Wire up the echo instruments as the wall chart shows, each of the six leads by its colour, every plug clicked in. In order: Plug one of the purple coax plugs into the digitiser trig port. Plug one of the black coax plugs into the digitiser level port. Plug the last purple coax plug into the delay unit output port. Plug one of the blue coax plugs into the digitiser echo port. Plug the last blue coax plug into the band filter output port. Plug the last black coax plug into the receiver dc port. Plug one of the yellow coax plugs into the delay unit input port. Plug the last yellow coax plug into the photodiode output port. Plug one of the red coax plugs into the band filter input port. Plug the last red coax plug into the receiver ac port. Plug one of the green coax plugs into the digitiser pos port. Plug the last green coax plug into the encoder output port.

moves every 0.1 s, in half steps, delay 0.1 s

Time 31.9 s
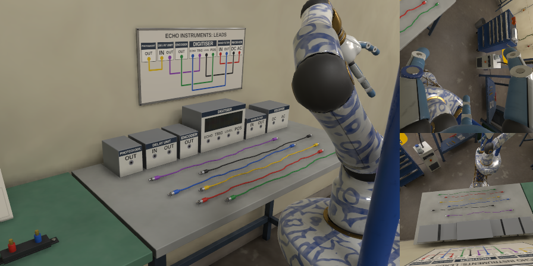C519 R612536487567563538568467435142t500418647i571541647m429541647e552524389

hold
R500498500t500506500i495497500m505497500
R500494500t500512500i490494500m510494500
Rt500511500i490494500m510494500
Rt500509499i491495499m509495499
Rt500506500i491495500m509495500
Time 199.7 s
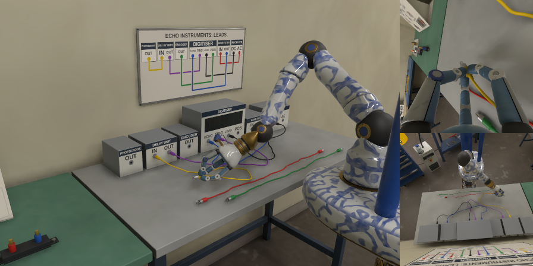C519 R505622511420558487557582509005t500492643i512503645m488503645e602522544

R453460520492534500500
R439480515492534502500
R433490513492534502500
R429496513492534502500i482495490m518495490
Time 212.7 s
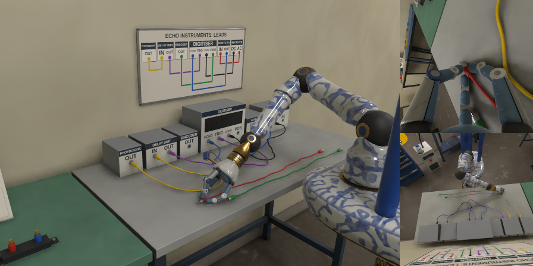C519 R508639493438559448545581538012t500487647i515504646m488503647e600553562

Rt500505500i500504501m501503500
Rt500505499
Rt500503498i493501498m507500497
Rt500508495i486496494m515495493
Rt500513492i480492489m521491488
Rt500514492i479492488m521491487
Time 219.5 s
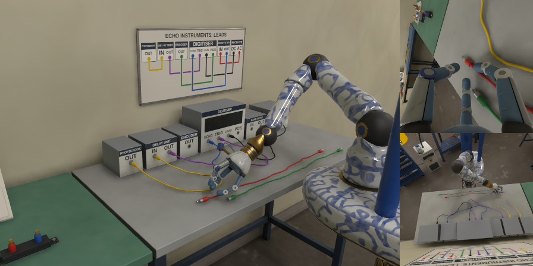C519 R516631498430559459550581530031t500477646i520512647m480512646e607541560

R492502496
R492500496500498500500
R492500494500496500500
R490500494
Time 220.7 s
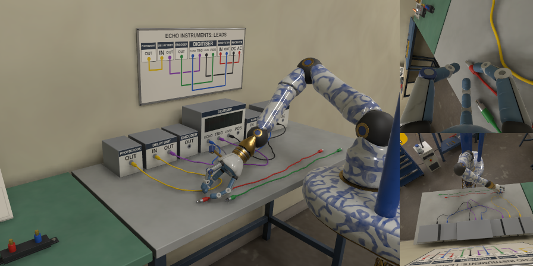C519 R510633494433559455549581533031t500477646i520512647m480512646e602545561

R494508498500500500500
R496508496
R496506496
R498506496
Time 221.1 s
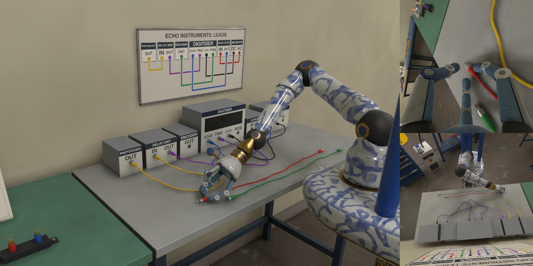C519 R509635494433558454549581532031t500477646i520512647m480512646e601547560

R498508498
R500508500
R500508500
R500508500
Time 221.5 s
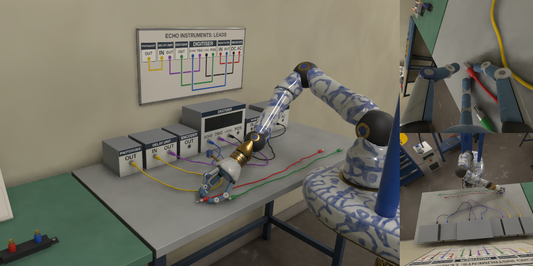C519 R508637493433558454549581532031t500477646i520512647m480512646e600548561

R500508500
R500500500
Rm500502501
R500498500
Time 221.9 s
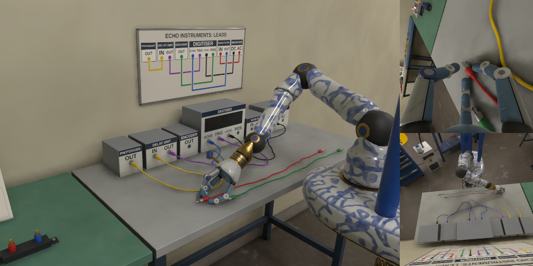C519 R508637493433558454549581533030t500477646i520511646m480511646e600548561

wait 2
Rm500501500
Rt500502500i498499500m502500500
R500502500t500505500i496498500m504498500
R500506500m504498500
R500510500t500505500i496498500m504498500
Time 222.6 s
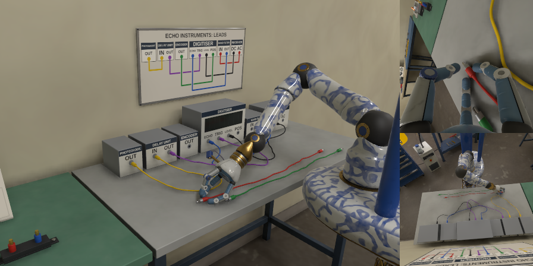C519 R508637493433558454549581532024t500480646i518510647m482510646e600549561

R500512500t500505500i496498500m504499500
Rt500505500i496500500m504500500
Rt500505500i495501501m504501501
Rt500505500i495501501m504502501
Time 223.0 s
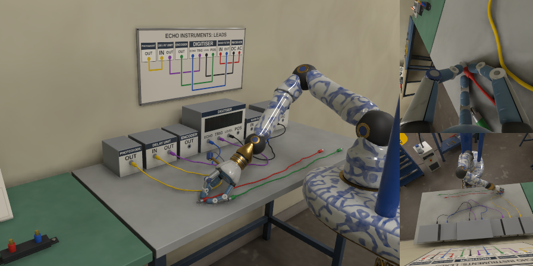C519 R509639494433558454548581532013t500486646i514504646m486504646e600550561

Rt500505500i500504501m500504501
Rt500505500
Rt500504498i492499497m508500497
Rt500509494i484495492m515495493
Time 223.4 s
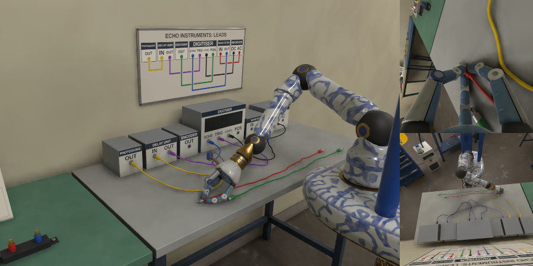C519 R509639493433558454548581532009t500490647i513504646m487504646e600550561

Rt500513491i478491487m521492488
Ri479492488
Rm519493489
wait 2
R500498500
R502492502
R504476506500502500500
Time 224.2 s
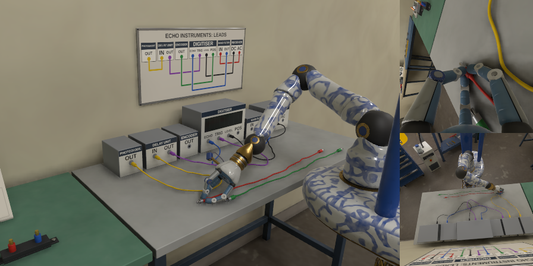C519 R509639494433558454548581532005t500493644i512503646m488503645e600549561

R509458512500504500500t500509495m520493489
R515446525500510500500
R520436541500516500500
R527432557500520500500
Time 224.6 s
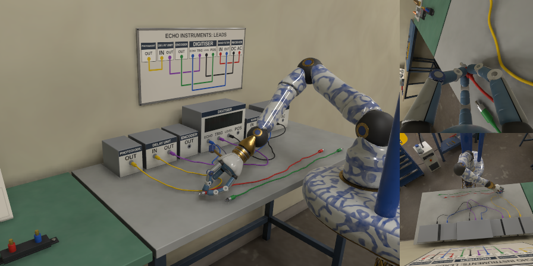C519 R511629498430559459550581530005t500493644i512503646m488503646e608538560

R531434569500524500500
R538446578500528500500
R542460584500528500500i479492487m521493487
R544476588500528502500
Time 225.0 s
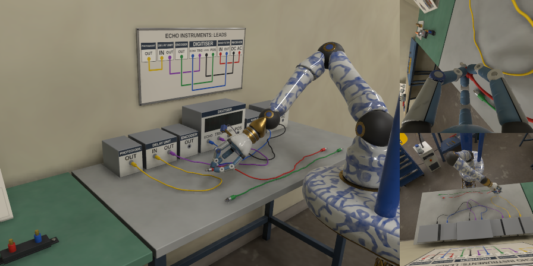C519 R518616514424559473555581520005t500493644i512503646m488503646e626526556

R544490592500528502500
R544498594500526500500e566492495
R546500592500526500500e562492491
R548500592500528500500
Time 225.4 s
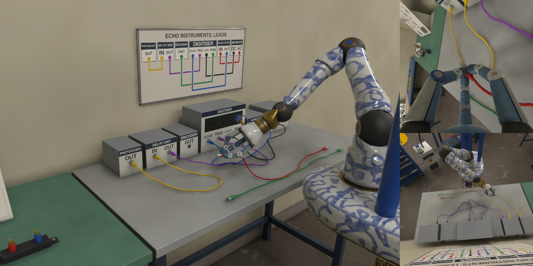C519 R528614535420558489558581508005t500493644i512503646m488503646e641524555

R546500594500528500500t500508496i478493487m521494488
R544500592500528500500
R546500592500528500500
R546500594500528500500
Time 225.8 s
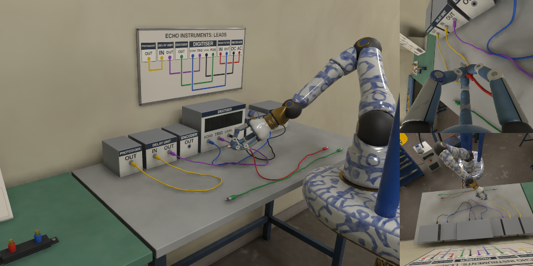C519 R539614556419558506558581495005t500493644i512503646m488503646e653525553

R546500592502528500500
R546500592502528500500
R546498594500528500500
R544498594500528500500
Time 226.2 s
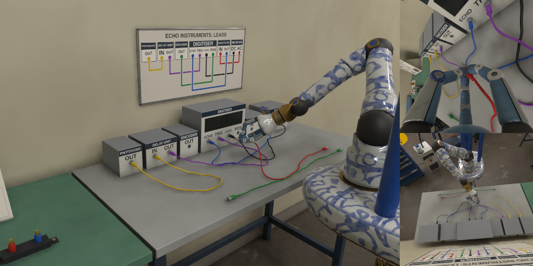C519 R549614577422558523556582484005t500493644i511504646m488503646e660525551

R544500592502528500500e506492492
R546500592502528500500t500507497m522494487
R546500592500528500500
R544500592500528500500
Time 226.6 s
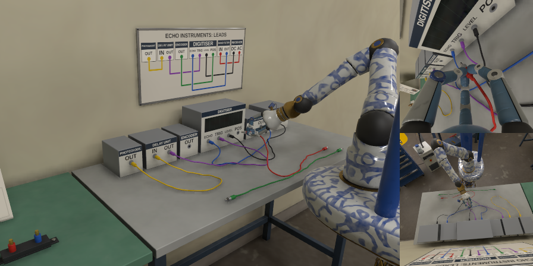C519 R559614597428558538551582473005t500493645i511504646m488503646e662525550

R544504592502528500500
R542514592502528498500
R538522590502528498500
R534534585502526500500
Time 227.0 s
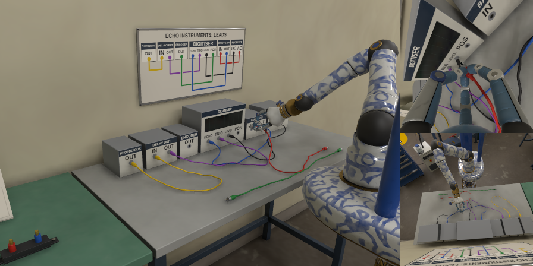C519 R569616618437558552544582463005t500493645i512504646m488503646e660528553

R531542575500522500500
R525542563500518500500
R518538549502516498500i477494486m522495487e477524523
R512530536502512498500e477518517
